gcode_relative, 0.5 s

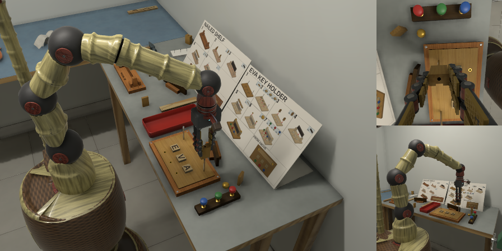R 488 -206 157, 0 0 -100, -100 0 0, 35. Base. Camera 70 -986 1073, 30 67 -68, 91 -42 0

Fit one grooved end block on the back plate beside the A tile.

G91 G1 X2.1 Y0.4 Z-10.5 A0.0 B0.0 C0.0 S0.0
